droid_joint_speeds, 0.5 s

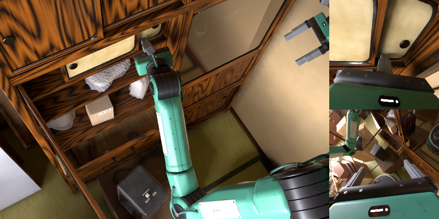R joints 35 -1 -16 115 63 -113 173, 503 10 638, -3 75 -66, 92 -24 -31, 110. L joints 11 28 9 111 -153 52 7, 677 441 574, 95 1 -31, 3 -100 7, 0. Torso joints 824. Camera 34 669 1581, 36 -20 -91, -30 -95 9

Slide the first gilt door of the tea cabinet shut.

[0.00, 0.00, 0.00, 0.00, 0.00, 0.00, 0.00, 0.00, -0.08, 0.07, 0.10, 0.00, 0.09, -0.02, -0.02, 1.00, 0.000]
